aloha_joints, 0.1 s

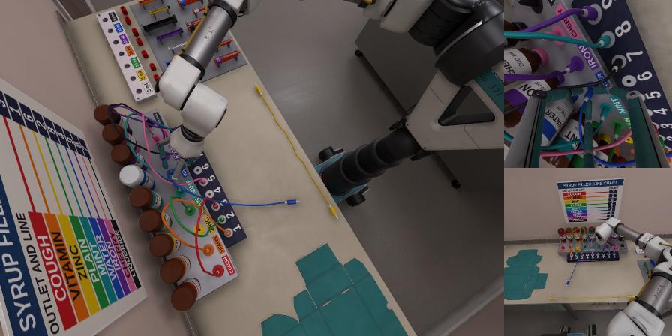R joints 89 52 -95 86 -111 59 105, 712 -265 89, 51 0 -86, -39 89 -23, 23, tips 0 -18 199, 16 9 199, -15 9 199. Torso joints 392. Base. Camera 624 -16 784, -18 -20 -96, -88 48 7
[1.551, 0.900, -1.660, 1.502, -1.939, 1.023, 1.825, 0.13, 0.000, -0.018, 0.199, 0.016, 0.009, 0.199, -0.015, 0.009, 0.199, 0.392, 0.000, 0.000, 0.000]

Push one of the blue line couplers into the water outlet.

[1.563, 0.893, -1.660, 1.494, -1.933, 1.033, 1.773, 0.14, 0.000, -0.020, 0.199, 0.016, 0.009, 0.200, -0.017, 0.008, 0.199, 0.393, 0.000, 0.000, 0.000]
